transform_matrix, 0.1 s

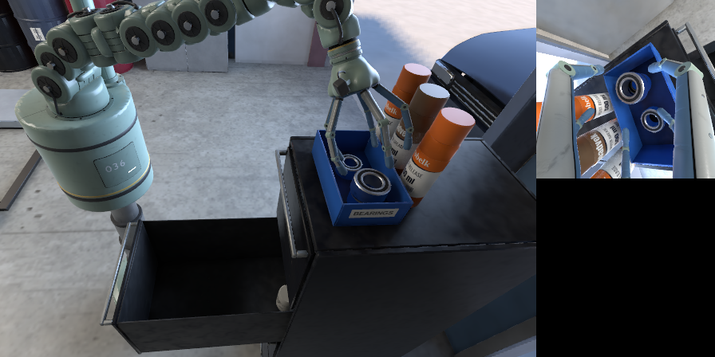R 754 269 769, 58 -7 -81, -64 58 -51, 131, tips 0 -72 191, 71 -23 191, 42 58 192, -42 58 191, -68 -22 192. Camera 860 -244 1163, -40 57 -72, 77 64 8
matrix: -0.505 -0.636 0.583 0.754 -0.811 0.581 -0.069 0.269 -0.294 -0.508 -0.810 0.769; gripper: 0.131; thumb: 0.000 -0.072 0.191; index: 0.071 -0.023 0.191; middle: 0.042 0.058 0.192; ring: -0.042 0.058 0.191; little: -0.068 -0.022 0.192

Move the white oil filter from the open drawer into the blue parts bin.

matrix: -0.511 -0.641 0.573 0.734 -0.809 0.583 -0.069 0.270 -0.290 -0.499 -0.817 0.796; thumb: 0.000 -0.071 0.191; index: 0.069 -0.022 0.191; middle: 0.043 0.059 0.192; little: -0.067 -0.022 0.191
